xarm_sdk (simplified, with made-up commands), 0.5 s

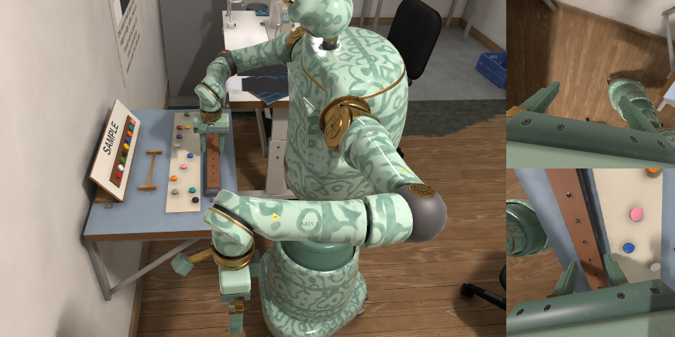R 376 -124 897, -1 0 -100, 100 -9 -1, 48. L 365 546 1056, 0 0 -100, 0 -100 0, 110. Base. Camera 400 966 1712, -11 -76 -64, -99 12 3
right.set_servo_cartesian([376.4, -124.0, 897.2, -179.5, 0.2, 84.9])
right.set_gripper_position(372)
left.set_servo_cartesian([364.5, 546.1, 1056.1, 180.0, 0.1, 0.1])
left.set_gripper_position(850)
base.move(0.0, 0.0, 0.0)

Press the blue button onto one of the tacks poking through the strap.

right.set_servo_cartesian([409.1, -125.8, 907.6, -179.6, 0.5, 51.4])
right.set_gripper_position(217)
left.set_servo_cartesian([364.7, 546.2, 1056.2, 180.0, 0.0, 0.1])
